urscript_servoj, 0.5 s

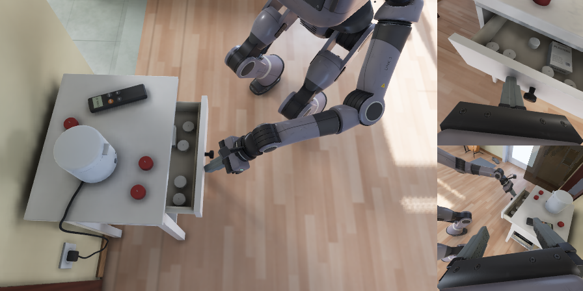R joints 67 54 -28 100 -71 89 -47, 459 -230 379, 25 74 -63, 96 -8 28, 94. L joints 41 27 -40 75 -133 49 -3, 637 186 46, 63 -36 -69, -48 -88 2, 0. Torso joints 173. Camera 804 415 912, -25 -28 -93, -73 68 -1
servoj([1.1704, 0.9420, -0.4867, 1.7387, -1.2388, 1.5593, -0.8187]) # right
rq_move(0) # right
servoj([0.7224, 0.4684, -0.6978, 1.3072, -2.3260, 0.8621, -0.0540]) # left
rq_move(255) # left
set_torso([0.173])

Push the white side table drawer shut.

servoj([1.1705, 0.9411, -0.4867, 1.7373, -1.2382, 1.5595, -0.8195]) # right
servoj([0.9351, 0.1640, -0.7481, 0.8184, -2.3536, 0.7178, -0.1371]) # left
